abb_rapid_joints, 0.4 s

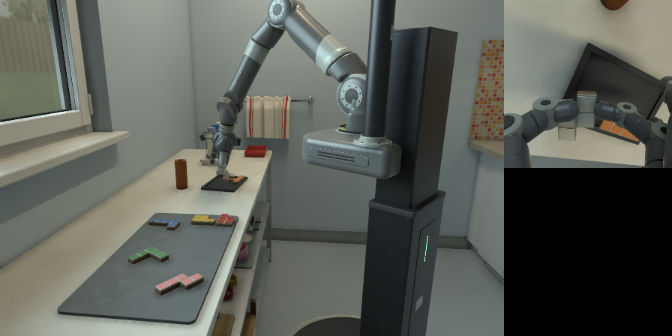R joints 1 43 8 105 -22 21 51, 656 64 87, 24 3 -97, 78 -60 17, 16, tips 0 -22 159, 30 96 176, 0 17 161, -30 95 176. Torso joints 807. Camera -468 965 479, 69 -67 -26, -70 -72 -1
MoveAbsJ [0.6,43.2,8.3,105.3,-22.0,21.5,51.4], vmax, fine, tool0;
g_MoveTo 15.9;
Set_thumb [0.0,-22.3,158.6];
Set_index [30.3,95.6,176.1];
Set_middle [0.0,16.9,160.9];
Set_ring [-30.3,94.9,176.0];
Set_torso [806.9];

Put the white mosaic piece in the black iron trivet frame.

MoveAbsJ [4.0,53.9,6.7,84.2,-19.1,42.6,49.3], vmax, fine, tool0;
g_MoveTo 1.0;
Set_thumb [0.0,-12.3,153.2];
Set_index [30.3,95.6,176.2];
Set_middle [0.0,1.2,152.7];
Set_ring [-30.3,94.6,176.2];
